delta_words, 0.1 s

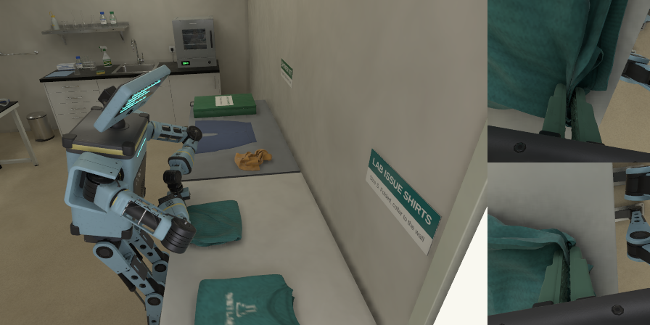R -324 1024 1091, 14 99 5, -98 15 -13, 6. L -347 1023 1287, 15 99 -3, -98 14 -13, 8. Base. Camera 1042, -2 50 87, 100 3 0

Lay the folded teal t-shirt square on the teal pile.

R right 3 down 7 near 1 tipaway 0 close 1 L right 3 down 6 away 1 tipaway 0 close 1 B500500500
